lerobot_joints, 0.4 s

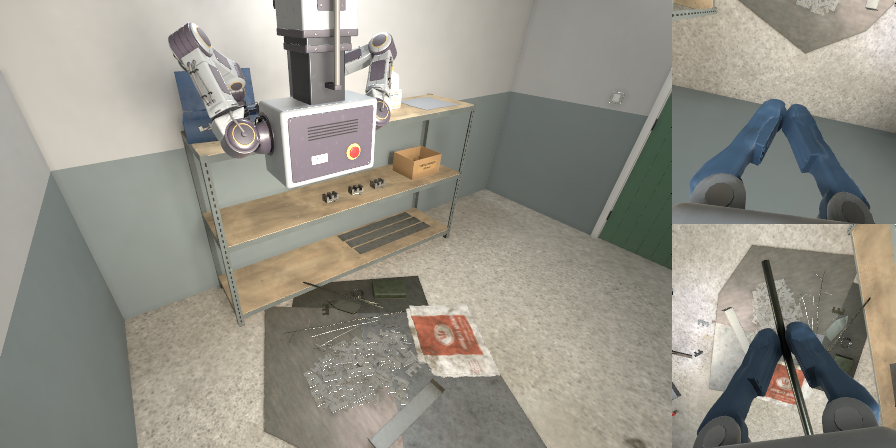R joints 148 35 39 119 32 -37 -91, 352 -131 1376, 1 37 -93, 100 -2 0, 4. L joints 152 14 37 114 32 -42 -84, 352 116 1376, 0 -9 -100, -100 0 0, 0. Torso joints 816. Base. Camera -846 466 1770, 72 -44 -53, -53 -85 -1
{"right_j1.pos": 147.7, "right_j2.pos": 35.1, "right_j3.pos": 39.1, "right_j4.pos": 118.9, "right_j5.pos": 32.4, "right_j6.pos": -36.8, "right_j7.pos": -91.0, "right_grip.pos": 6, "left_j1.pos": 151.6, "left_j2.pos": 14.5, "left_j3.pos": 37.4, "left_j4.pos": 114.4, "left_j5.pos": 32.1, "left_j6.pos": -42.2, "left_j7.pos": -84.5, "left_grip.pos": 0, "t1.pos": 815.9, "forward.pos": 0.0, "left.pos": 0.0, "turn_left.pos": 0.0}

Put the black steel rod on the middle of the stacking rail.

{"right_j1.pos": 147.7, "right_j2.pos": 35.1, "right_j3.pos": 39.1, "right_j4.pos": 119.0, "right_j5.pos": 32.3, "right_j6.pos": -36.8, "right_j7.pos": -91.0, "right_grip.pos": 0, "left_j1.pos": 151.6, "left_j2.pos": 14.4, "left_j3.pos": 37.4, "left_j4.pos": 114.4, "left_j5.pos": 32.1, "left_j6.pos": -42.2, "left_j7.pos": -84.5, "left_grip.pos": 0, "t1.pos": 815.9, "forward.pos": -116.1, "left.pos": -43.7, "turn_left.pos": 2.4}
